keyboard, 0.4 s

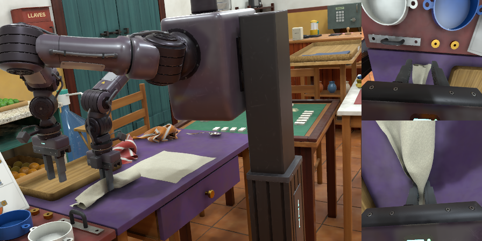R -293 514 1296, 0 100 0, 82 0 -58, 10. L -402 410 1150, -1 100 0, -81 -1 58, 40. Base. Camera 1341, -3 24 97, 99 11 0

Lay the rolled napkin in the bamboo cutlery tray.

R> a2 r28 w17 k2 e1 l1 x5
